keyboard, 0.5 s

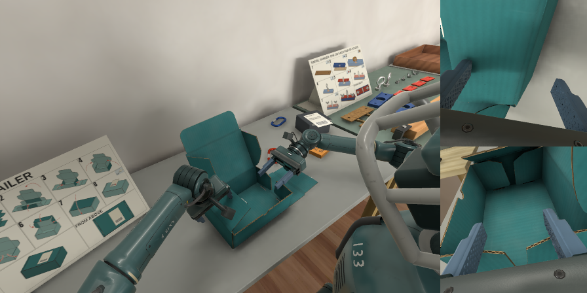R 115 547 546, -77 32 -55, -58 0 81, 68. L -65 522 422, 15 91 39, -80 34 -49, 94. Base. Camera 633, -6 59 81, 100 10 0

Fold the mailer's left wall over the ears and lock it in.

L> d18 f45 w7 k1 q2 j9 x22
